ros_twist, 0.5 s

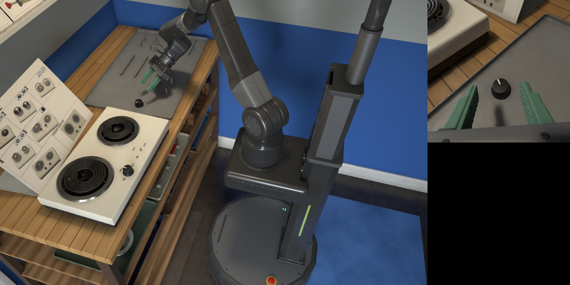R 604 -180 94, 51 60 -61, 76 -65 0, 50. Base. Camera 3 861 1016, 19 -65 -74, -96 -28 0

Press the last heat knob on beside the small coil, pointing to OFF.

twist: {linear: {x: 0.047, y: 0.055, z: -0.084}, angular: {x: 0.01, y: -0.01, z: -0.02}}
gripper: {position: 0.050}
cmd_vel: {linear: {x: 0.000, y: 0.000}, angular: {z: 0.000}}
